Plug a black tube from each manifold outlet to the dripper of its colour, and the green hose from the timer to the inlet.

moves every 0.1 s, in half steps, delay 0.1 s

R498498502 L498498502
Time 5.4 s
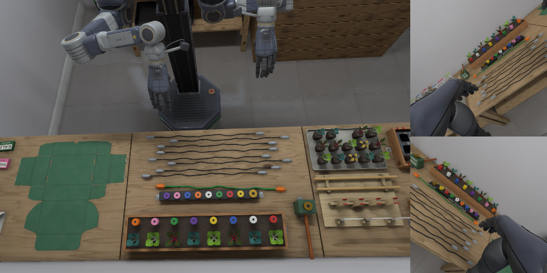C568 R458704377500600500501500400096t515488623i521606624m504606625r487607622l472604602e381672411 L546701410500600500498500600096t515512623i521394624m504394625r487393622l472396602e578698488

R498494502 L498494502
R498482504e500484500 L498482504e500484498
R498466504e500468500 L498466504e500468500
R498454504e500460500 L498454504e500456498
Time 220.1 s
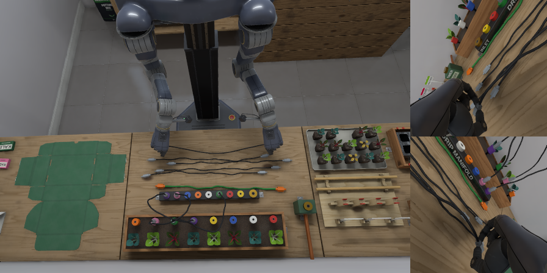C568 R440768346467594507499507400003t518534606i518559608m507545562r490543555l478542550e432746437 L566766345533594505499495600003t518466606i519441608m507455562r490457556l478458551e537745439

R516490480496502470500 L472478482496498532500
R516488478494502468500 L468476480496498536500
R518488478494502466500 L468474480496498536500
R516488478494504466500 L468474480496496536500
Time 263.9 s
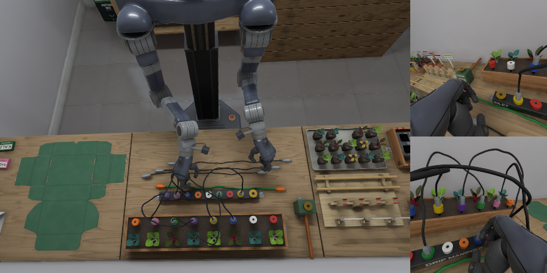C568 R479756305531590469440494420014t517527606i517567608m506544574r490540566l479539560e441746403 L546752318478590463431512571013t517473607i517433608m506457574r490460566l479461559e542748426

R505500556
R505498562
R503498564
R499496562
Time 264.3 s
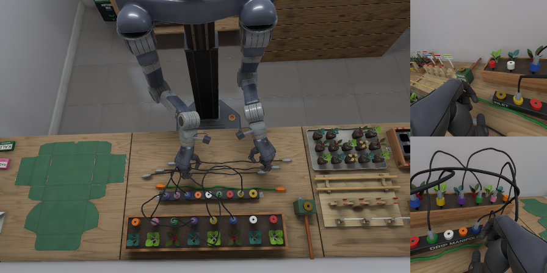C568 R480756316531590469440494420014t517527606i517567608m506544574r490540566l479539560e438747411 L546752318478590463431512571013t517473607i517433608m506457574r490460566l479461559e542748426

R497496562
R495496562
R493494562
R491494556
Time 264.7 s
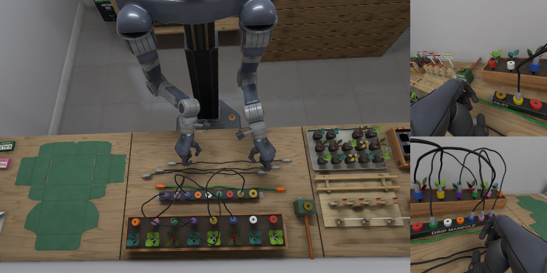C568 R480755329532590469440494420014t517527606i517567608m506544574r490540566l479539560e434748421 L546752318478590463431512571013t517473607i517433608m506457574r490460566l479461559e542748425

R493496544
R496498528
hold
hold
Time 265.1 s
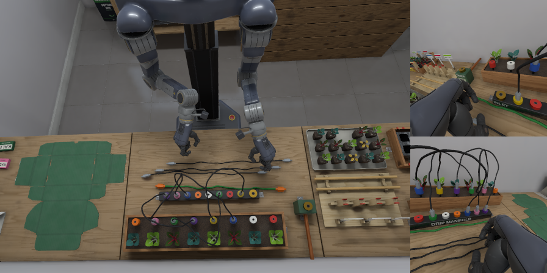C568 R478755339532590469440494420014t517527606i517567608m506544574r490540566l479539560e431747428 L546752318478590463431512571013t517473607i517433608m506457574r490460566l479461559e542748425

hold
hold
R488500502504496508500 L502500506504504492500
R474500500506492516500 L504502510508508484500
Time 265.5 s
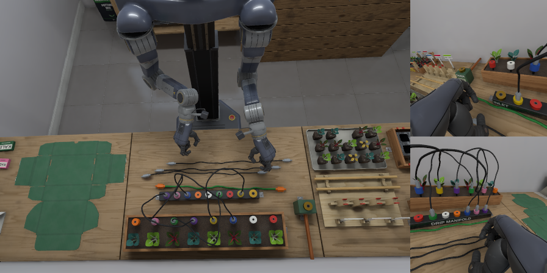C568 R478755339532590469440494420014t517527606i517567608m506544574r490540566l479539560e431747428 L546752318478590463431512571013t517473607i517433608m506457574r490460566l479461559e542748425

R464500499510490522500 L504502512512512478500
R456502499512488526500 L504502514514514474500
R452504497511488530500 L506504516514516472500
R450504497511486530500 L506504518516516472500
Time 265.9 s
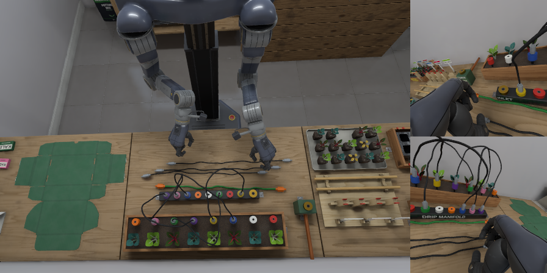C568 R469756339516596479449490415014t517527606i517567608m506544574r490540566l479539560e432747427 L548753321492596474440516579013t517473607i517433608m506457574r490460566l479461559e542748424

R450504499513486530500 L506504518517516470500
R450502499513486532500 L506506516517518470500
R452504499513486532500 L506506516516516472500
R450506499513486532500 L506506516516516472500
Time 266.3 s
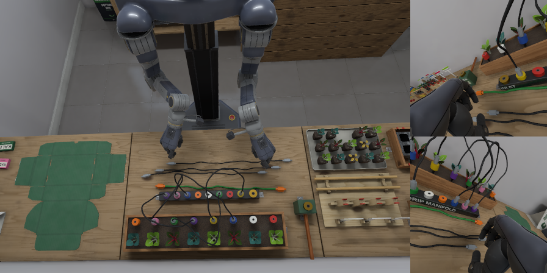C568 R459757338497599488459488409014t517527606i517567608m506544574r490540566l479539560e433747426 L550754325509598485453518586013t517473607i517433608m506457574r490460566l479461559e542748423

R450506499513486532500 L506506518517516470500
R452506499511486530500 L506506518517516470500
R452506499511486530500 L506506518517516470500
R450506501513486532500 L506506518517516470500
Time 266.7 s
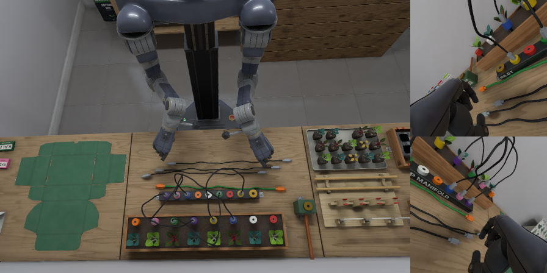C568 R447758338475597497472489405014t517527606i517567608m506544574r490540566l479539560e434747426 L552756328529595495467515593013t517473607i517433608m506457574r490460566l479461559e542748423

R450506501513486532500 L506508518516516472500
R452506499511486530500 L506510520516516472500
R452506499511486530500 L506508520517516470500
R450508501513486532500 L506508518517516470500
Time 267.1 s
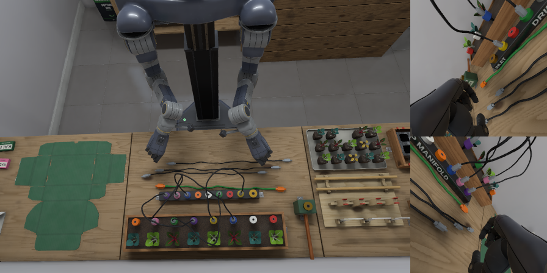C568 R435759338453588502485494401014t517527606i517567608m506544574r490540566l479539560e434747427 L554757332550587502482508598013t517473607i517433608m506457574r490460566l479461559e543748425

R452508501513488530500 L506508518516516472500
R456506501512488528500 L506508518514516474500
R464506501508490522500 L506506514512512480500
R474504502506492516500 L504504512508508484500
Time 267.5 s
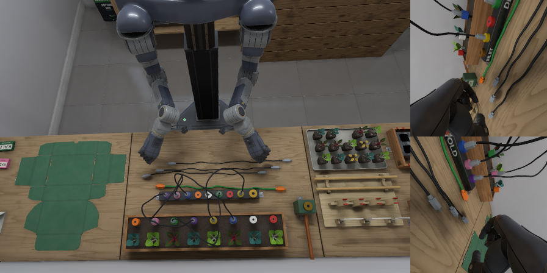C568 R423761338432573505496503400014t517527606i517567608m506544574r490540566l479539560e433747431 L556759336569572505496498600013t517473607i517433608m506457574r490460566l479461559e543747429

R486502502504496510500 L502502508504504490500
R496500502 L500500502502502498500
hold
hold
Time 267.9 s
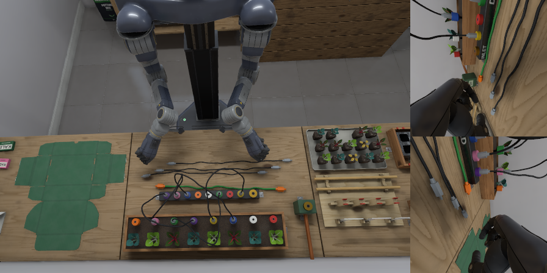C568 R420761338428569505498505400014t517527606i517567608m506544574r490540566l479539560e433747431 L556759337573568505498495600013t517473607i517433608m506457574r490460566l479461559e544747430

hold
hold
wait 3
B501504500
B504516500
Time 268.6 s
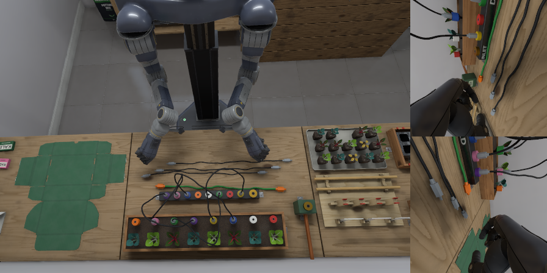C568 R420761338428569504498505400014t517527606i517567608m506544574r490540566l479539560e434747431 L557759337573568505498495600013t517473607i517433608m506457574r490460566l479461559e544747430

R504498502 L504500502 B507531499
B510544499
B511550499
B511548499
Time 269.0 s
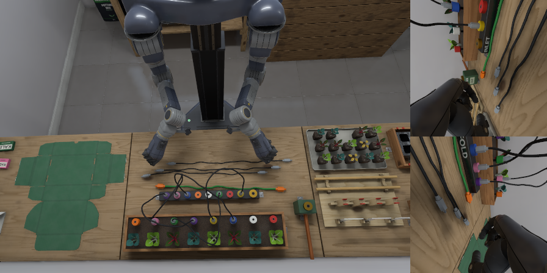C568 R431761336428569504498505400014t517527606i517567608m506544574r490540566l479539560e445747429 L567759335573568505498495600013t517473607i517433608m506457574r490460566l479461559e555747427

B509539499
B505524499
hold
hold
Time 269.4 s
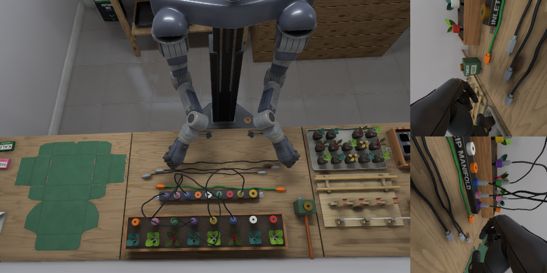C568 R451761332427568505498505400014t517527606i517567608m506544574r490540566l479539560e463747426 L587760330572569505499494600013t517473607i517433608m506457574r490460566l479461559e573747423

hold
hold
hold
hold
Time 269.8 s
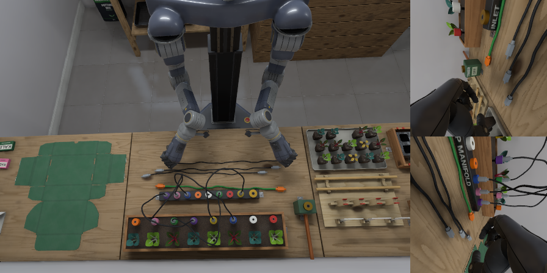C568 R448761333428569505498505400014t517527606i517567608m506544574r490540566l479539560e462747426 L584759331573568504499495600013t517473607i517433608m506457574r490460566l479461559e572747424

L502500502
hold
hold
hold
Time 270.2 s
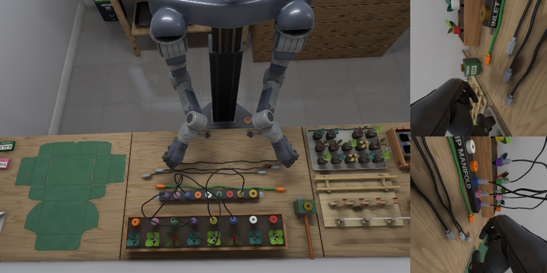C568 R449761332428569505498505400014t517527606i517567608m506544574r490540566l479539560e462747425 L585759331573568505499495600013t517473607i517433608m506457574r490460566l479461559e573747424

R502520500 L502520502
R502542498502498502500 L504542502
R502558500504496502500 L504560502
R502564500 L502568502
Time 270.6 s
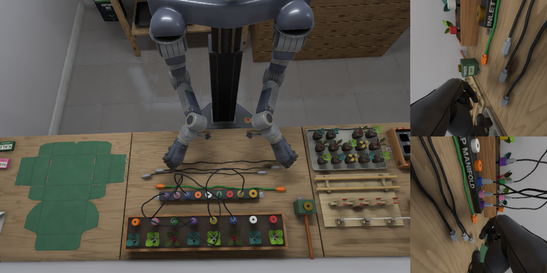C568 R449765332427568505498506400014t517527606i517567608m506544574r490540566l479539560e462747426 L585764331573568505499495600013t517473607i517433608m506457574r490460566l479461559e573747425

R500558500502498500500 L500560502
R500546502502500500500 L500546502
R502526512500506500500 L500532502
R502510522498512500500 L500522502
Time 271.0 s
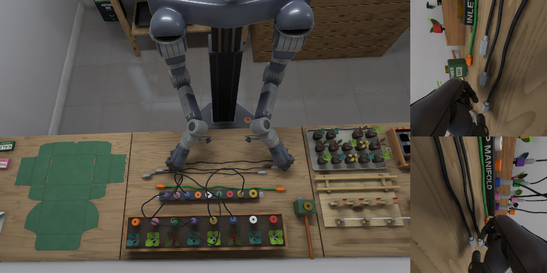C568 R449778332427568506499508400014t517527606i517567608m506544574r490540566l479539560e462746428 L585777331573568505499494600013t517473607i517433608m506457574r490460566l479461559e573746428

R502506518500510500500 L500514502
R502510508 L500510502
R500512502
R500510502
